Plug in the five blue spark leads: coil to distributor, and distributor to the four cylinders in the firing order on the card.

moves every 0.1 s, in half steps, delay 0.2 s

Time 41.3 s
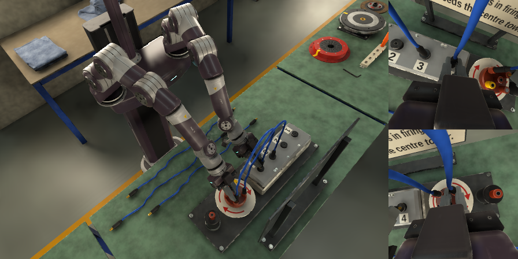C554 R522731335543577453427499432015e456638392 L552730370557570457440500420014e499637434

R498516501 L498514504
R498518501 L498516504
R498516501 L498516504
R498520501 L498520504
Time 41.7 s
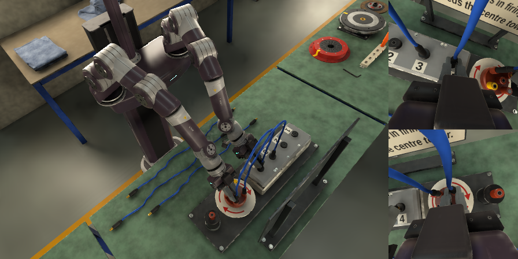C554 R522733335543577453427499431015e456641392 L552732370558569457440500420014e499639434

R498524501 L498524504
R498528501 L498528504
R498530501 L498528504
L498524504
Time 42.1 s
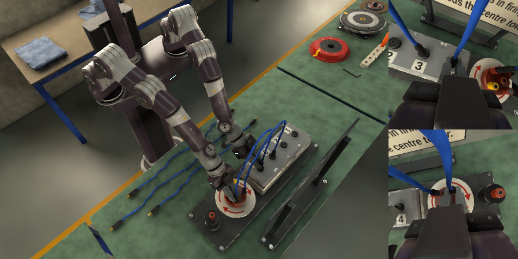C554 R521733335544576452427499432015e456642392 L552733370559568456440500420014e499641434

R503502498500500500500 L503502498500500500500
R500502500503500501500
hold
hold
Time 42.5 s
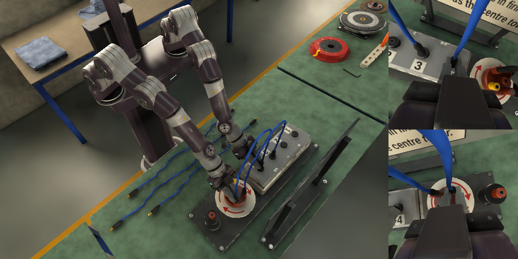C554 R522734335544576452427499432015e456643392 L552734370559568456440500420014e499642434

hold
hold
R499498503501498502500 L503498498
R499496503 L503494498
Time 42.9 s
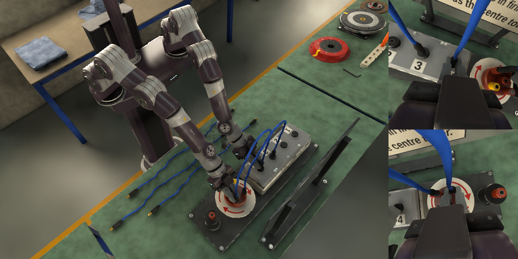C554 R522734335544576453427500432015e456642392 L552734370559568456440500420014e499641434

L503492498
hold
hold
hold
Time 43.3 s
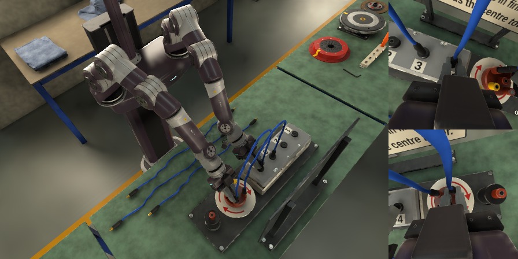C554 R522734335544577454428499431015e456641392 L552734370558569457440500420014e499640434

hold
hold
R499494503
R499492503 L502490496
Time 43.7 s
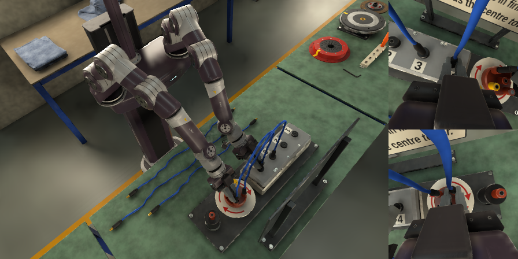C554 R522734335544577454428499431015e456641392 L552734370558569457440500420014e499640434

hold
hold
hold
hold
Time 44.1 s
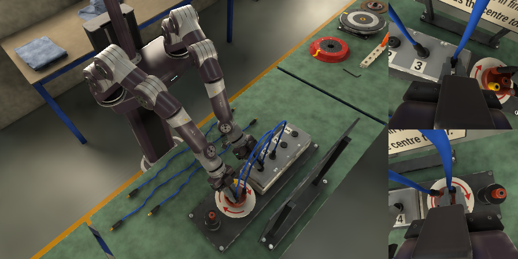C554 R522734335543577454427499431015e456641392 L552734370558569457440501420014e499640434

hold
R498498504500500500500 L499498503500500500500
hold
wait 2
R499498503
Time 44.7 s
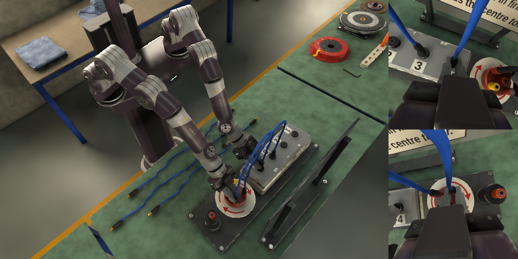C554 R522734335543577454427499431015e456641391 L552734370558569457440500420014e499640434

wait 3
R499498503500500500510 L499498503500500500510
R499498503500500500508 L499498503500500500508
hold
hold
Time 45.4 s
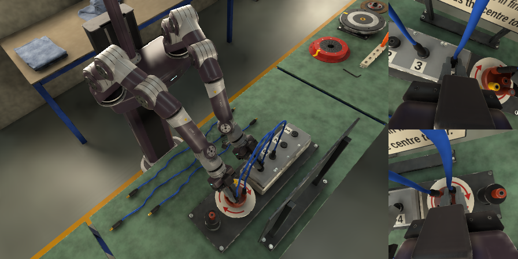C554 R522734335543578454427499431015e457640391 L552734370558569457440501420024e499640434

hold
hold
R492496505 L496494505
R471482514502502503500 L486480519503502501500
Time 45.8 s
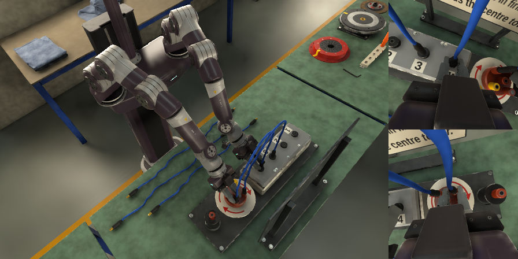C554 R522734335543578454427499431023e457640391 L552734370558569457440501420022e499640434

R452470522502500511500 L474468534509502499500
R437470520492496524500 L473466546518506488500
R429478512479494537500 L478476550526508478500
R429486505470490546500 L484484549534510471500
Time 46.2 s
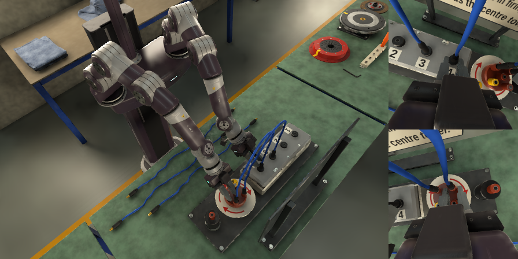C554 R517731337540579454427497431023e454635392 L550730373557571458439503421022e497635435

R428490499469488548500 L490488547537510469500
R421492496472486552500 L491492551540510469500
R412492493473486553500 L488492555542510473500
R405494490477486556500 L486494559547510477500
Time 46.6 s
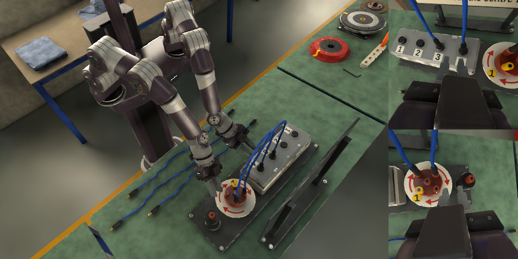C554 R502728338521579442438465430023e455627396 L546726383567567469437531429022e493630434

R399496487480488558500 L485496562549510480500
R390500485485488558500 L486498564552510485500
R384502483492488558536 L485502565555512488536
R381504482497490557500 L483504566555512493500
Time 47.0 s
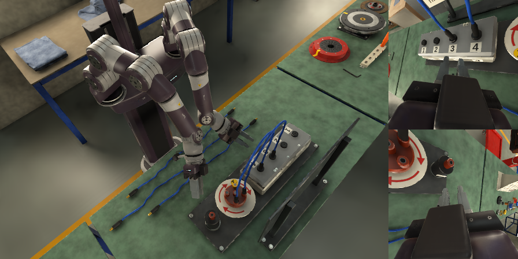C554 R481727335496570429471431433023e454625396 L543725397577563486439564453022e488627432

R380508480500492555500 L482508564556512497500
R380510480505492552500 L480510561555512500500
R379512483511494550500 L476514559555512505500
R382516484513494546500e476514451 L474516555555512507500e493506493
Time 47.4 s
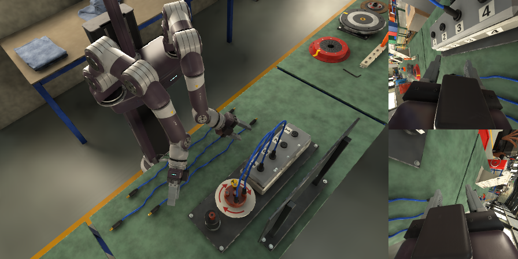C554 R460728331478565427501425434059e451626391 L540726408578562502439577483058e487627431

R382518484517496544500 L472520552555514512500
R385522484520496542500 L469524548555516515500
R389526486522494538500 L467528545554516517500
R394530490524492537500 L464530540552516521500
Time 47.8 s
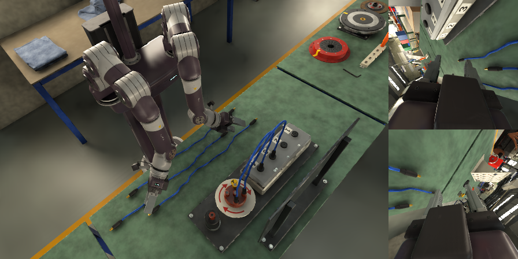C554 R435731327461561431529437428059e445629382 L534730419576563519435573521058e484629429

R399532492526492536500 L462532537551516524500
R410536494527488535500 L463538531549518528500
R419542496531484533500 L465542523546518530500
R434548498533478533500 L467548519543516534500
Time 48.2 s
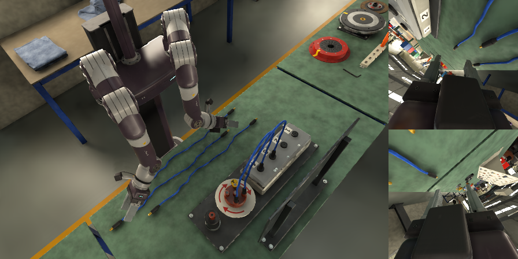C554 R413738324448561440547461421059e436635372 L527736427569564534430548553058e482634425

R450548499531476530500 L474550515540514536500
R469542504525482520500 L485544510526508529500
R485532503515490509500 L492534505512504518500
R495516503507494503500 L496518505504502509500
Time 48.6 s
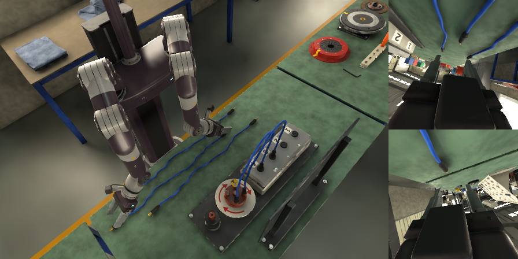C554 R398749322442561446565495424059e428646364 L519748431557566549431506572058e482645421

R498504504501498502500
hold
hold
hold
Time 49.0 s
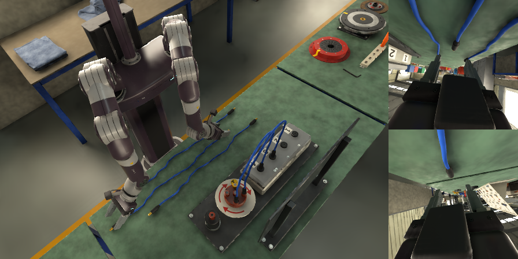C554 R397752322442562447568501427059e427648364 L518751431553568551432499573058e483647421

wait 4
R498516504499498498469 L505516508501502497469
R495534503501498497500 L511532514502504496500
R497538502 L509538513502504496500
R499532503 L504534507501504497500
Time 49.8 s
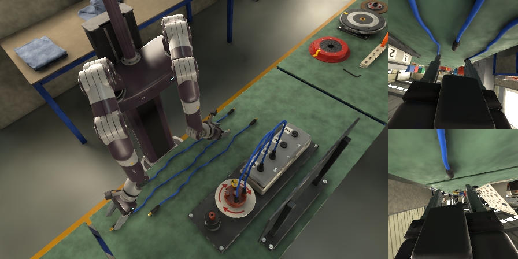C554 R396755322443562447568500427038e426651364 L519754432554567550432500573034e483651421

R499524503 L501528504
R499516503 L499520503
R499510503 L499512503
R501506502 L499506503
